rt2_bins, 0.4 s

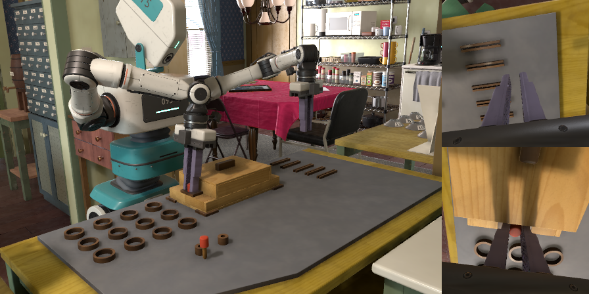R 444 -180 67, -1 -16 -99, 100 -9 0, 18. L 470 360 137, 0 0 -100, 9 100 0, 16. Base. Camera 1308 -964 494, -66 70 -26, 73 68 -3

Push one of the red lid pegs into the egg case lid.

0 128 128 131 129 128 129 182 128 128 128 128 128 128 224 128 128 128
